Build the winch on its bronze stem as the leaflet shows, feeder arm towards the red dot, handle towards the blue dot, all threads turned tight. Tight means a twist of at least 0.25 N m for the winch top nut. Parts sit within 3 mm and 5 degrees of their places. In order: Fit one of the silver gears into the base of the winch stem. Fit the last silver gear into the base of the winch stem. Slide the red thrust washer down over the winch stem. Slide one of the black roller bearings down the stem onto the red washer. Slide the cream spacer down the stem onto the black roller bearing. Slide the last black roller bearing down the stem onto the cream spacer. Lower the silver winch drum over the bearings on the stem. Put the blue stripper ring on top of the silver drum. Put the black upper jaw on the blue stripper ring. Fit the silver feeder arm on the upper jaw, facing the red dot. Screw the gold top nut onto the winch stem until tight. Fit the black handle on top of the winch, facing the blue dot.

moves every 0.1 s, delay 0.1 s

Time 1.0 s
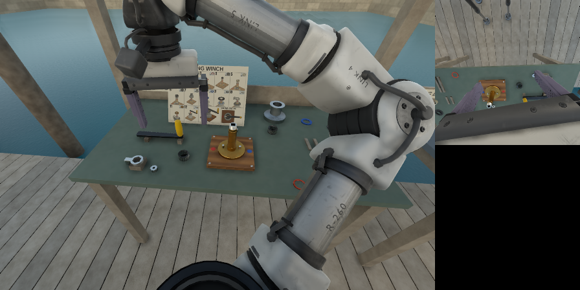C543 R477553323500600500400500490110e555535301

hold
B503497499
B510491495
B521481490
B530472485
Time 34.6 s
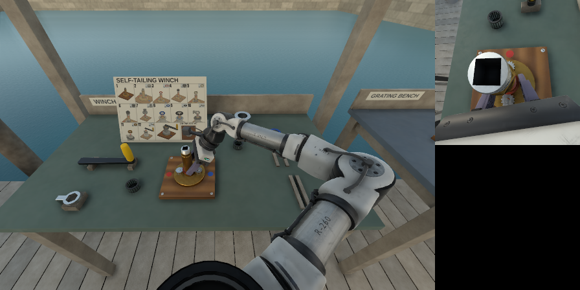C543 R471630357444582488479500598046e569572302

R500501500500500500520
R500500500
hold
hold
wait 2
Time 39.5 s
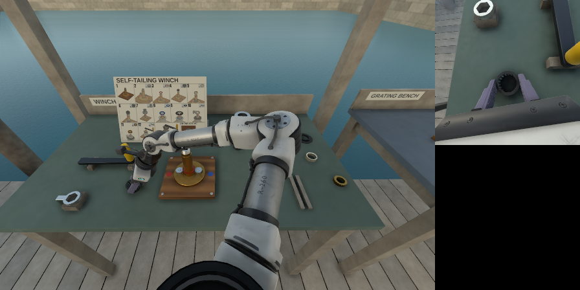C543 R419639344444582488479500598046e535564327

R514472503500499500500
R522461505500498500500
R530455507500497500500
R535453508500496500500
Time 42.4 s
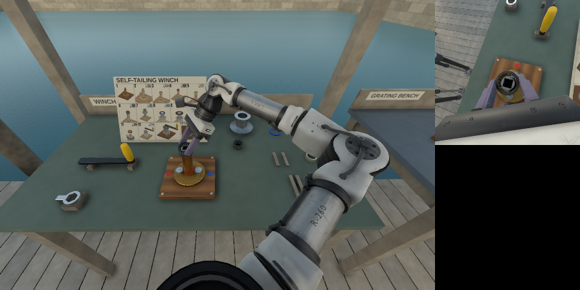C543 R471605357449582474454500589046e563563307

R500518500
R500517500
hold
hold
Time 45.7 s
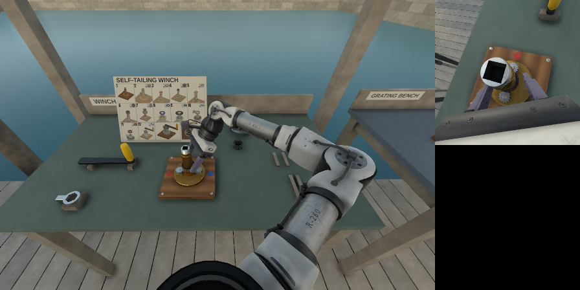C543 R473624358449582474455500589064e565572307

R554480517500517500500
R561483517500521500500e524490464
R565487517500524500500e523491462
R566491516500524500500e520493463
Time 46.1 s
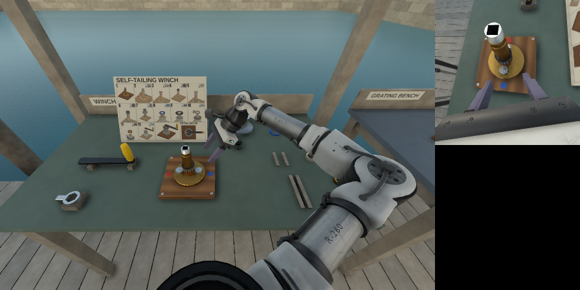C543 R494617364445582486475500597064e573569295

R567495516500525500500e517497466
R568498516500525500500e514496468
R568499515500525500500
R568501514500524500500
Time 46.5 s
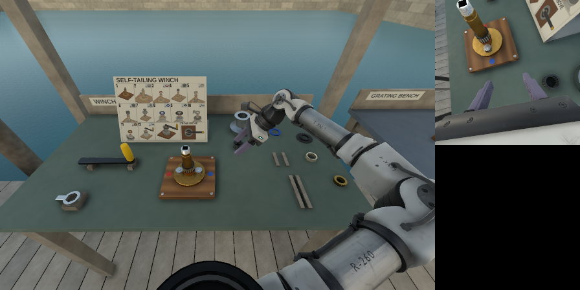C543 R521614371443582506510500600064e580567281

R568503513500525500500
R569505513500525500500
R569506513500526500500
R569507513500527499500e503497487
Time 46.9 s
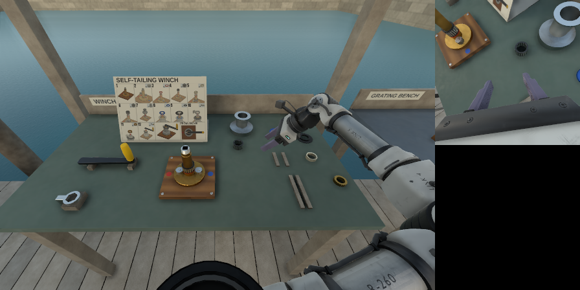C543 R549615376448582525544500590064e584567271

R570510512500528499500e502496489
R570512512500528499500
R569517512500530500500
R565521512500531500500
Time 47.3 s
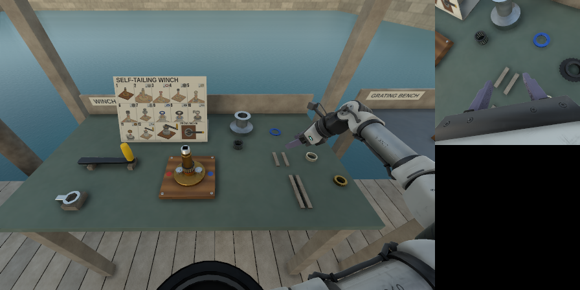C543 R578618381462582542574500567064e585566267

R554526509500530500500
R540527507500526499500
R523523504500519499500
R510517502500512499500
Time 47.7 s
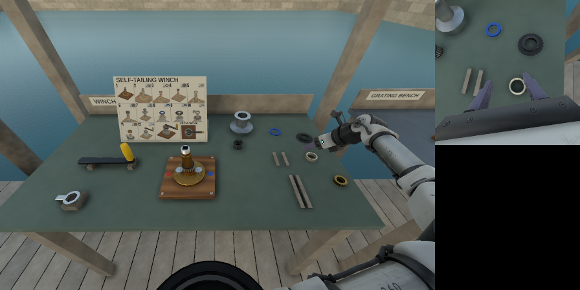C543 R600628385481582554595501532064e585569267

R502509501500506500500
hold
hold
hold
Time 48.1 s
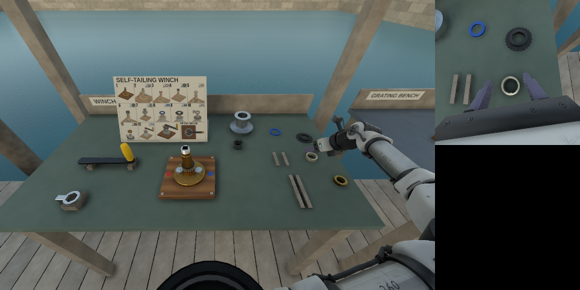C543 R603632385488582556598500521064e585568267

R500500500
R500501500
R501506498
R501511497
R501516497
R500517498
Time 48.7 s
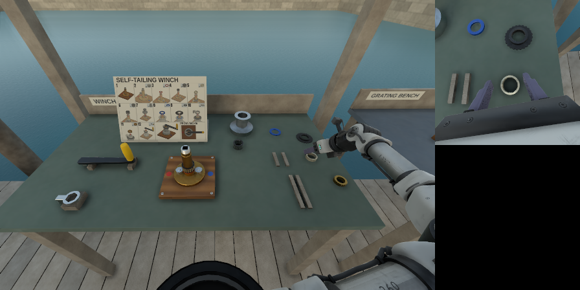C543 R603634385488582556598500521064e586570267

R500515499
R500510499
R500504500
hold
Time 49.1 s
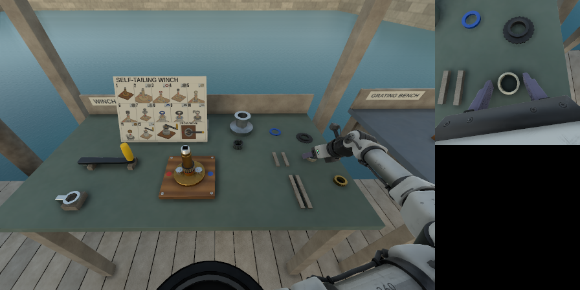C543 R603640384488582556598500521064e586573267

hold
R500500500500500500460
R500500500500500500460
R500500500500500500460
hold
R500500500500500500460
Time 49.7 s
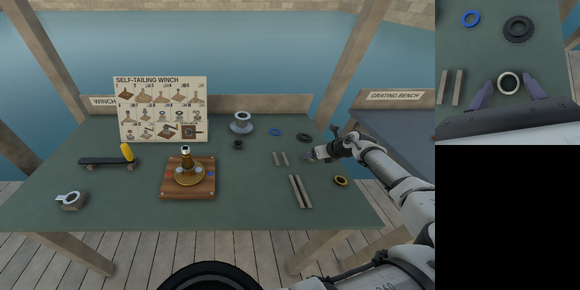C543 R603641384488582556598500521059e586573267

R500500500500500500460
R500500500500500500490
R500500500500500500490
R499496500500500500490
R498489500
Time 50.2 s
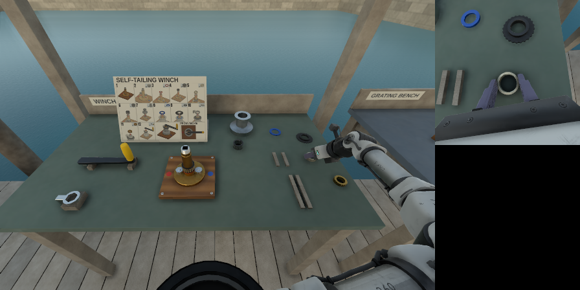C543 R603641384488582556598500521044e586573267

R492477501500498500500
R480465501500493500500
R466459501500487500500
R453459500500482500500
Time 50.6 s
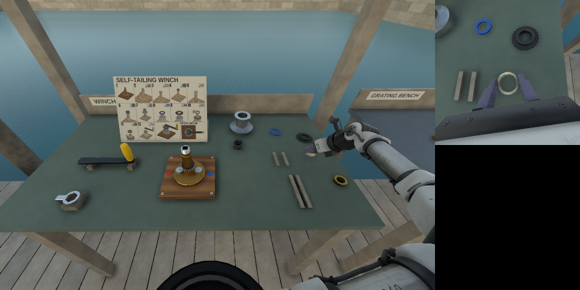C543 R598630384485582555596500527044e586568266

R444464499500480500500
R440468497500479500500
R438472496500480500500
R437475494500480501500e496486504
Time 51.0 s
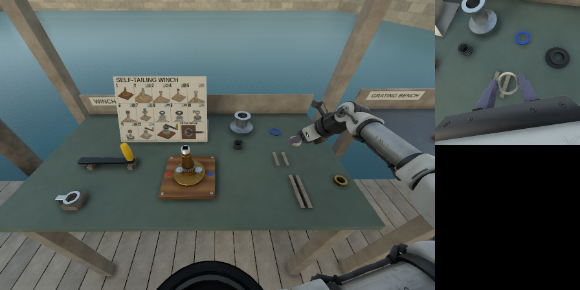C543 R575615384471582549585499552044e585562265

R435478492500480501500e496488506
R435480491500481500500
R435482490500481500500
R435483488500481501500
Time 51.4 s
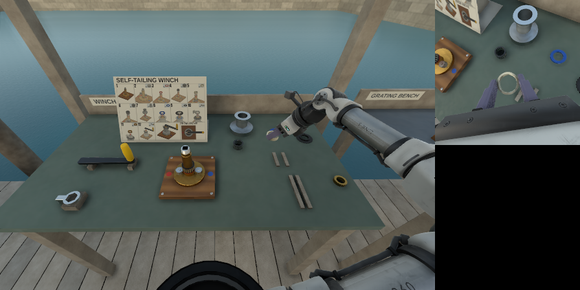C543 R549607381459582539568499573044e583557267

R435484487500481501500
R435486485500481500500
R436486484500481500500
R436487483500481500500e491493520
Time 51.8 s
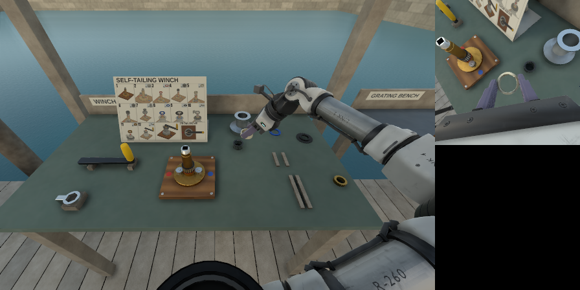C543 R522601375450582527546499589044e581555272

R436489482499480501500e489494524
R436491481499480500500
R437493479500479500500
R437494478500478500500
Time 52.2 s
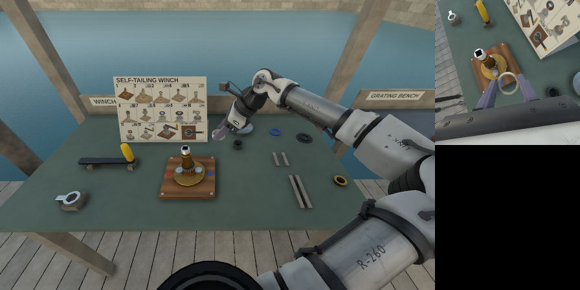C543 R500597368445582513524500597044e576552282

R443498478500478501500
R452503480500478501500
R467507485500481501500
R482507491500486500500
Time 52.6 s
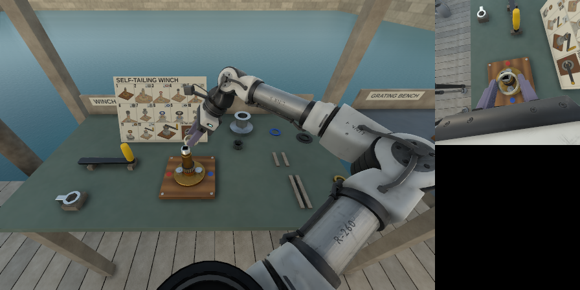C543 R476596359443582496493500600044e570554295

R494506496500492500500
R499503499
hold
hold
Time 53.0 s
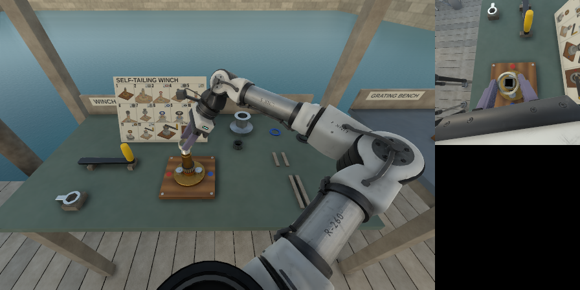C543 R471598357444582488479500598044e567557300

R500500500
R499501500
R498504499e499497500
R498507499
R499509499
R500511500
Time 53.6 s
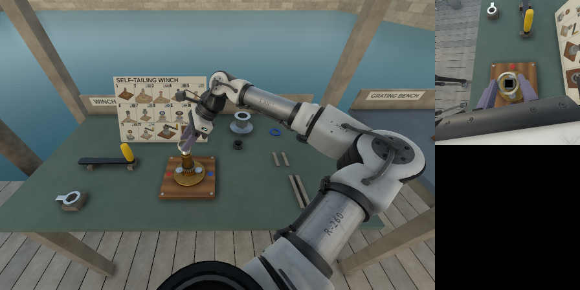C543 R471600357444582488479500598044e567556300

R500512501
R500512500
R500513500
R501514500
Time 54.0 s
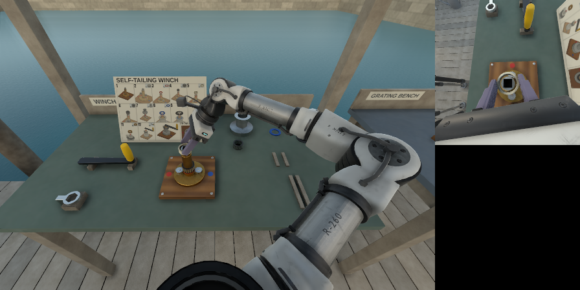C543 R471604357444582488479500598044e568559300

R500515500
R500519500
R500524500
R500526500
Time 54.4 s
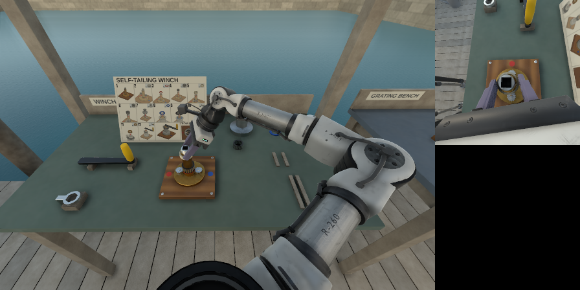C543 R471610357444582488479500598044e568562300

R500523500
R500517500
R500513500
R500508501
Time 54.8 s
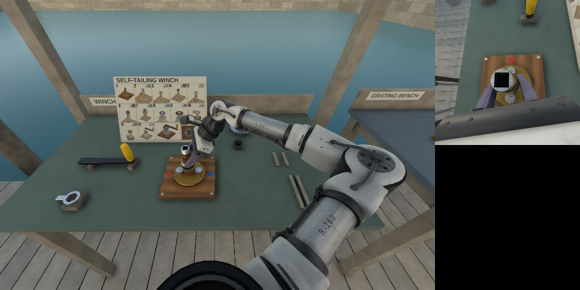C543 R471619357444582488479500598044e569567301

hold
R500502500
hold
hold
R500501500500500500522
R500500500
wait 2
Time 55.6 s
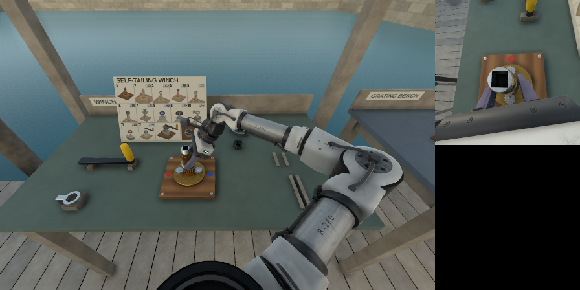C543 R471622357444582488479500598044e569568301

hold
hold
hold
R501498501
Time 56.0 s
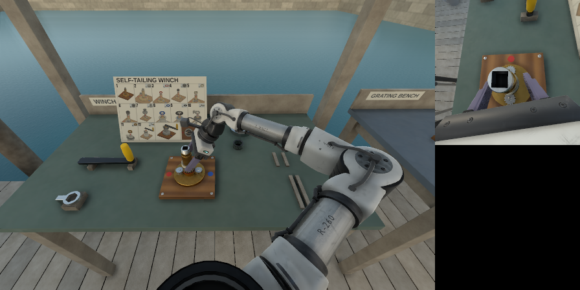C543 R471622357444582488479500598066e569567301

R506494502
R512489504500501500500
R524481510500504500500
R535476517500507500500e509488484
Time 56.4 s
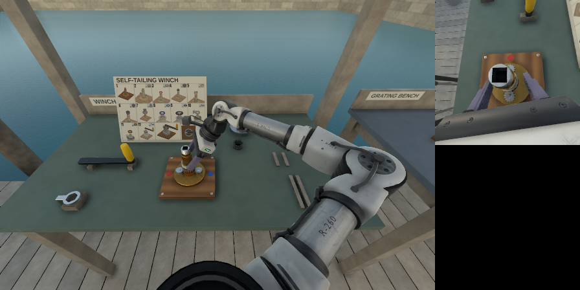C543 R473619358444582488479500598066e569567300

R544477527500512500500
R549483535500515500500
R550491542500518500500
R548499546500520500500
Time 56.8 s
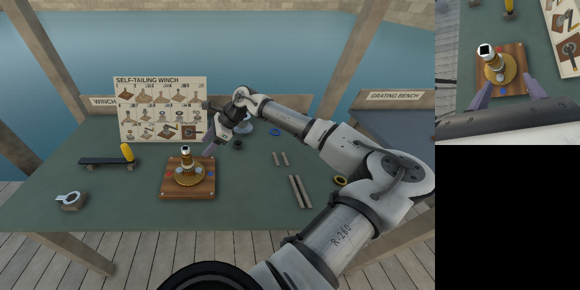C543 R490611368443582497495500600066e573563294

R546506548500522500500
R544513548500522500500
R541521547500523500500
R538529544500523499500e496507508
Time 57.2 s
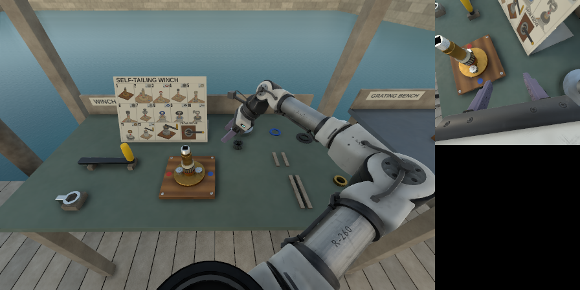C543 R507611384443582511520500598066e573564294

R529535535500520499500
R519536524501516499500
R509529512501511500500
R503519505501507500500
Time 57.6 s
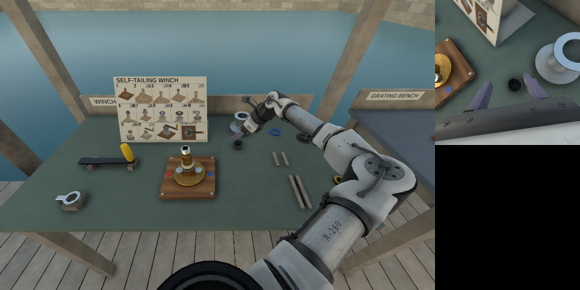C543 R521625401450582528549501587066e572569297

R500510501
hold
R500500500
hold
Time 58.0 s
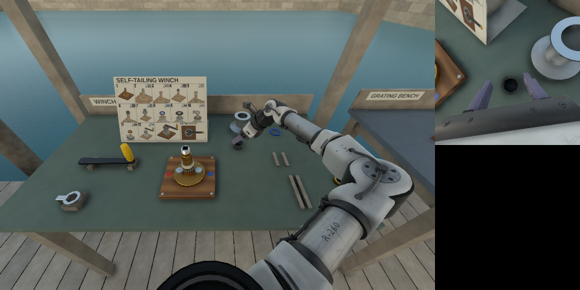C543 R522630402452582531554500584066e572571297

R500501500
R501507500
R502513499
R502518499
R501519499
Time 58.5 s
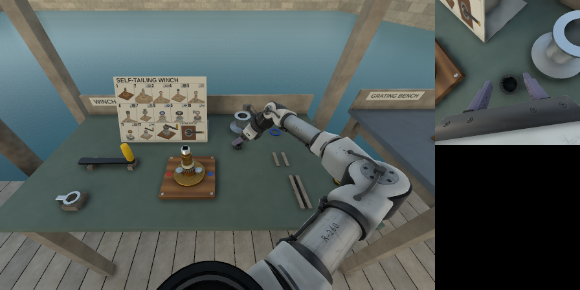C543 R523633402452582531554500584066e572572297

R500517499
R500511500
R500506500
hold
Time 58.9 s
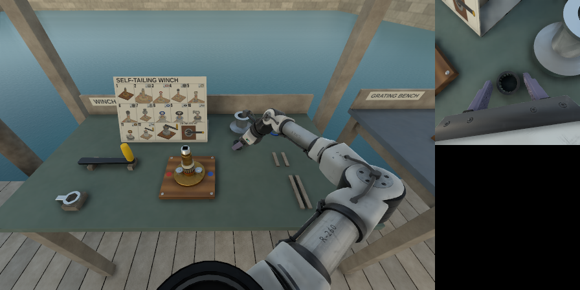C543 R523639402452582531554500584066e573576297

hold
hold
R500500500500500500460
R500500500500500500460
R500500500500500500460
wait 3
R500500500500500500460
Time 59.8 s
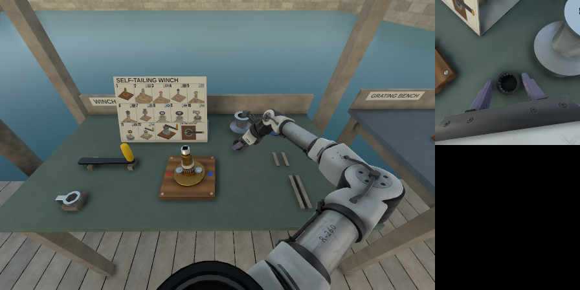C543 R523640402452582531554500584054e573576297

R500500500500500500460
R500500500500500500490
R500500500500500500490
R500495499500500500490
R499488499
R495474496500498500500
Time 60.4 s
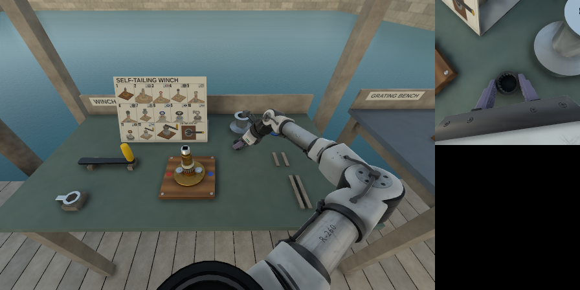C543 R523639402452582531554500584046e573576297

R488459490500495500500
R479448482500490500500
R469446473500486500500
R460451467499484500500e499474493
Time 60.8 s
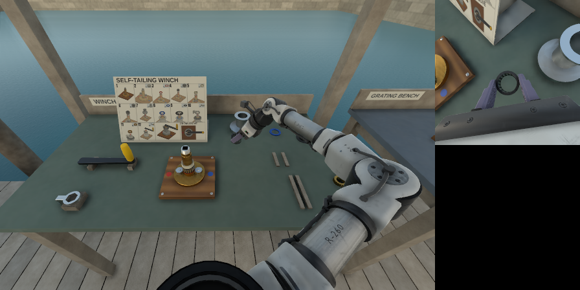C543 R518624398450582528549500587046e573568295

R455456462499483500500e497475496
R452461459500482500500e497479496
R451465457500481501500e496483499
R449470456499480501500
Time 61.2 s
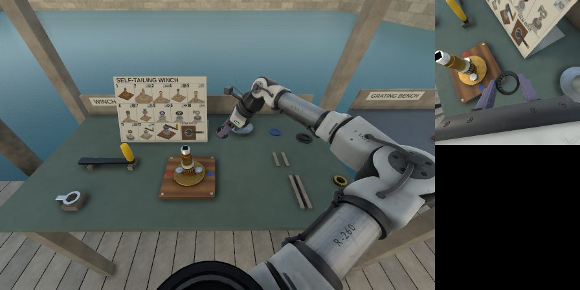C543 R501606383445582516527499596046e572558293

R448474456499479500500
R451481458500479500500
R457489462500480501500
R468499471500483501500
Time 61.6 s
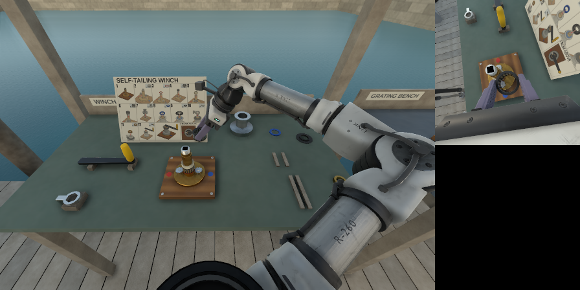C543 R483596368443582502503500600046e569553295

R481507483499487500500
R492509493499492500500
hold
hold
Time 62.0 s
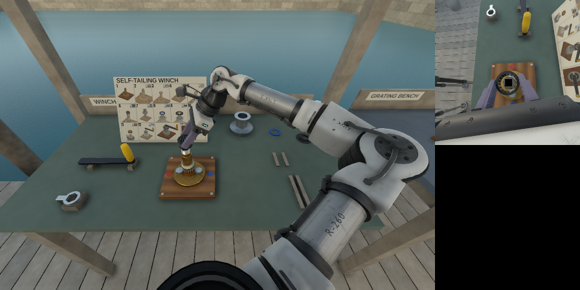C543 R471597357444582488480500598046e567556300

hold
hold
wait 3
R499503500
R499506499
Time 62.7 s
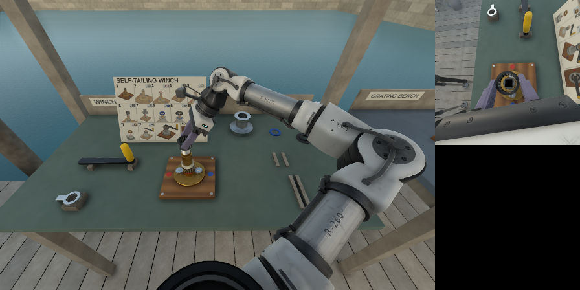C543 R471597357444582488480500598046e567556300

R499509499
R500510499
R500512500
R500513500
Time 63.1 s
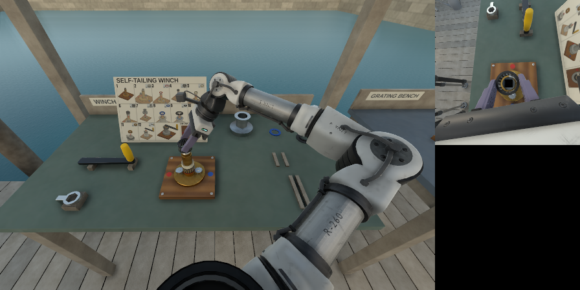C543 R471601357444582488480500598046e567558300

R500514500
R500514500
R500515500e501504500
R501519500e501504500
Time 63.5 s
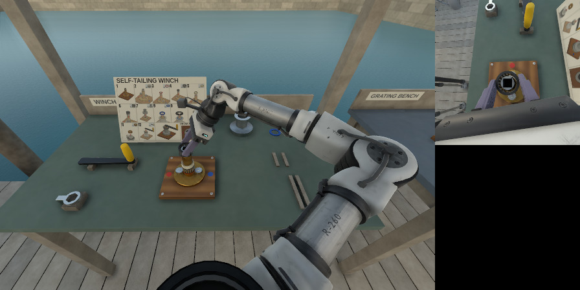C543 R471605357443581488480500598046e568560300

R500525500
R500529500
R500530500
R500530500
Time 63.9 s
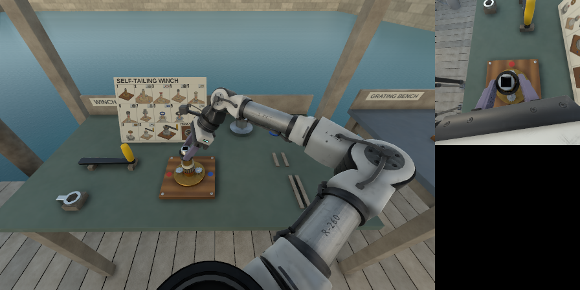C543 R471611357443581488480500598046e568562301

R500528500
R500525500
R500519500
R500513500
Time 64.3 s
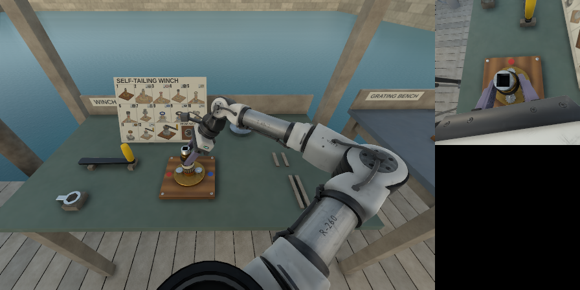C543 R471617357443581488480500598046e569566301

R500507500
R500503500
R500502500
hold
